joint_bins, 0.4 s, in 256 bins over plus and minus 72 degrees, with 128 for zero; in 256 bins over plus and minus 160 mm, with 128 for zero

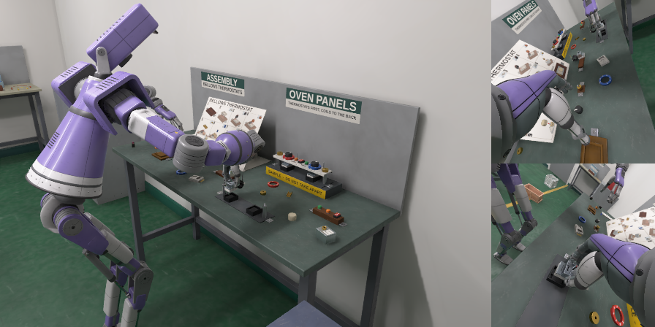R joints 50 69 -34 92 107 -77 -82, 408 -332 875, 0 0 -100, 0 100 0, 25, tips 15 27 124, 23 66 126, 6 67 125, -10 43 56. L joints 54 64 -30 119 83 -68 -20, 430 205 953, 0 0 -100, -50 86 0, 96, tips 15 12 123, 21 -106 124, 4 -106 125, -13 -107 122. Torso joints 446. Base. Camera -411 -1382 1493, 60 71 -37, 76 -65 0

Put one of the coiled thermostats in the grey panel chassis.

127 127 128 127 127 129 127 28 128 128 128 128 128 128 128 128 128 128 128 128 128 128 128 128 128 128 128 255 128 128 128 128 128 128 128 128 128 128 128 128 128 128 128 128
